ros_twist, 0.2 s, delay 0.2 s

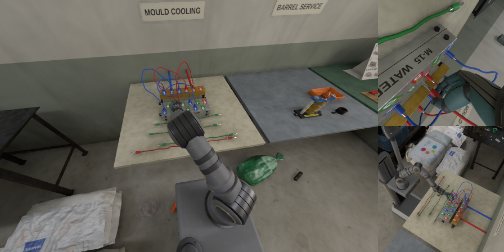R 658 116 117, 83 -53 -16, 52 85 -7, 8, tips 14 29 104, 20 50 105, 6 49 104. Base. Head -9 52. Camera 13 147 675, 62 -9 -78, -15 -99 0

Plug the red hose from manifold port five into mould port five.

twist: {linear: {x: 0.000, y: 0.000, z: -0.012}, angular: {x: 0.06, y: 0.12, z: 0.00}}
gripper: {position: 0.000}
thumb: {thumb_x: 0.000, thumb_y: 0.000, thumb_z: 0.000}
index: {index_x: 0.000, index_y: 0.000, index_z: 0.000}
middle: {middle_x: 0.000, middle_y: 0.000, middle_z: 0.000}
cmd_vel: {linear: {x: 0.000, y: 0.000}, angular: {z: 0.00}}
head: {pan: 0.00, tilt: 0.00}
